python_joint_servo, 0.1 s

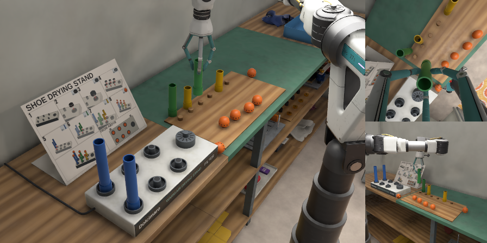R joints 83 95 -78 109 -89 93 51, 361 -481 1071, 1 0 -100, -80 60 -1, 27, tips 0 -21 199, 15 9 199, -18 10 199. Torso joints 441. Base. Camera 578 773 1742, -10 -80 -58, -99 12 1
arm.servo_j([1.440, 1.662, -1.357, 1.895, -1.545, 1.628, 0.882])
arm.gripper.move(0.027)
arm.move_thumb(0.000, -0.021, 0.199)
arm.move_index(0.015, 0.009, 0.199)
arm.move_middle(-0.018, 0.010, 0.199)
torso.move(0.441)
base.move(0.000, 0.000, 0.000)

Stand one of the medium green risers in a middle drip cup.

arm.servo_j([1.449, 1.510, -1.313, 1.931, -1.540, 1.684, 1.067])
arm.gripper.move(0.012)
arm.move_thumb(0.000, -0.009, 0.195)
arm.move_index(-0.001, -0.001, 0.193)
arm.move_middle(0.000, 0.001, 0.193)
